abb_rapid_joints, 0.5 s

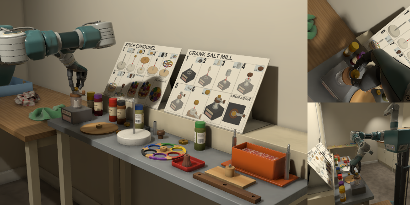R joints 95 14 -104 104 54 -72 87, 517 117 166, 0 -2 -100, 98 22 -1, 26, tips 15 23 125, 24 63 125, 7 63 126, -10 42 56, -22 42 51. Torso joints 751. Camera -644 -1472 569, 71 66 -24, 68 -73 0
MoveAbsJ [95.4,13.7,-104.1,104.3,53.9,-72.2,87.2], vmax, fine, tool0;
g_MoveTo 25.6;
Set_thumb [15.4,22.6,125.0];
Set_index [23.8,63.3,125.2];
Set_middle [6.5,63.2,125.9];
Set_ring [-9.9,42.3,55.9];
Set_little [-21.9,41.6,50.8];
Set_torso [751.0];

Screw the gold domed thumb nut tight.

MoveAbsJ [96.5,21.6,-106.4,98.7,81.5,-40.8,20.7], vmax, fine, tool0;
g_MoveTo 27.9;
Set_thumb [15.4,24.6,124.2];
Set_index [23.7,67.5,125.1];
Set_middle [6.5,67.9,124.9];
Set_ring [-9.9,40.8,61.9];
Set_little [-21.5,40.0,55.6];
